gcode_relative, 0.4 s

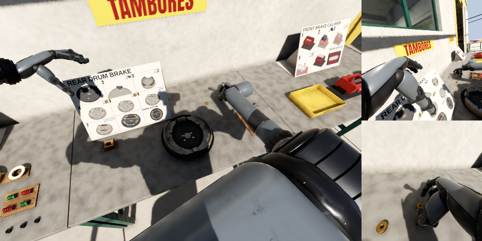R 568 -599 21, 35 25 -90, 62 -78 2, 18, tips 17 23 108, 26 70 109, 6 44 75, -13 40 66. L 640 35 368, -12 -62 -78, -60 67 -44, 96, tips 17 13 122, 29 -106 123, 6 -107 125, -18 -107 121. Camera 114 -39 683, 51 -31 -81, -52 -85 0

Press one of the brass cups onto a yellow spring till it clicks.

T1 G91 G1 X2.9 Y-0.9 Z-18.4 A0.3 B0.9 C0.2 S17.9
T2 G91 G1 X0.0 Y-0.3 Z0.0
